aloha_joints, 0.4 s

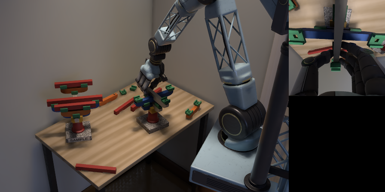R joints 22 20 -5 125 9 20 -95, 581 -257 200, 24 -9 -97, 49 87 3, 13, tips 0 -20 176, 30 17 178, 0 17 178, -30 16 178. Torso joints 469. Camera -102 1186 1226, 36 -74 -56, -89 -45 1
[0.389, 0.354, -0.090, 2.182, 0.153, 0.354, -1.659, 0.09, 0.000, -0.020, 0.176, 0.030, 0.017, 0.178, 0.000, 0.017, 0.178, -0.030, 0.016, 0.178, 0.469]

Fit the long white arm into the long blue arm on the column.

[0.372, 0.360, -0.103, 2.186, 0.142, 0.337, -1.646, 0.00, 0.000, 0.000, 0.168, 0.030, 0.006, 0.174, 0.000, 0.005, 0.173, -0.030, 0.002, 0.171, 0.469]
